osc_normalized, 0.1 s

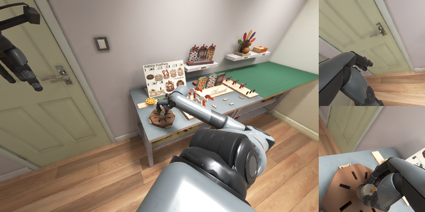R 392 -511 62, 0 -1 -100, 100 -5 0, 28, tips 17 24 124, 25 67 125, 6 70 124, -14 43 57. L 588 -80 419, 0 0 -100, -100 0 0, 96, tips 17 13 122, 29 -106 123, 6 -107 125, -18 -107 121. Camera 100 -69 571, 44 -62 -65, -81 -59 0

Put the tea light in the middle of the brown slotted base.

[-0.001, 0.005, -0.018, 0.000, 0.000, 0.000, 0.72, 0.000, 0.000, 0.000, 0.000, 0.000, 0.000, 0.000, 0.000, 0.000, 0.000, 0.000, 0.000, 0.000, 0.000, 0.000, 0.000, 0.000, 0.000, -1.00, 0.000, 0.000, 0.000, 0.000, 0.000, 0.000, 0.000, 0.000, 0.000, 0.000, 0.000, 0.000]
